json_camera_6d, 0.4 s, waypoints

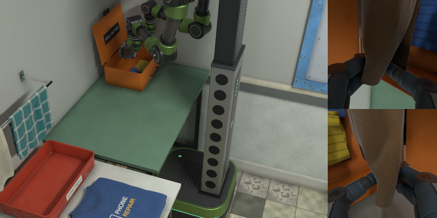R -155 -431 2591, -56 52 65, -76 -64 -14, 0, tips 0 -9 142, 12 9 145, -12 9 145. L -229 -308 2429, -56 52 65, 76 64 14, 0, tips 0 6 141, 12 -11 146, -12 -10 145. Base. Camera 1401, 1 -80 -60
{"right": {"position": [-0.155, -0.431, 2.591], "rotation": [-0.341, 0.566, -0.750, -0.758, -0.637, -0.136], "gripper": 0.000, "thumb": [0.000, -0.009, 0.142], "index": [0.012, 0.009, 0.145], "middle": [-0.012, 0.009, 0.145]}, "left": {"position": [-0.229, -0.308, 2.429], "rotation": [0.339, -0.567, 0.751, 0.758, 0.637, 0.139], "gripper": 0.000, "thumb": [0.000, 0.006, 0.141], "index": [0.012, -0.011, 0.146], "middle": [-0.012, -0.010, 0.145]}, "base": [0.000, 0.000, 0.000]}

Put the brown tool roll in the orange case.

{"right": {"position": [-0.201, -0.376, 2.655], "rotation": [-0.341, 0.567, -0.750, -0.818, -0.573, -0.061], "gripper": 0.000, "thumb": [0.000, 0.009, 0.133], "index": [0.012, -0.007, 0.138], "middle": [-0.012, -0.007, 0.137]}, "left": {"position": [-0.275, -0.254, 2.491], "rotation": [0.338, -0.568, 0.751, 0.818, 0.572, 0.065], "gripper": 0.000, "thumb": [0.000, -0.010, 0.132], "index": [0.012, 0.006, 0.137], "middle": [-0.012, 0.005, 0.138]}, "base": [0.000, 0.000, 0.000]}
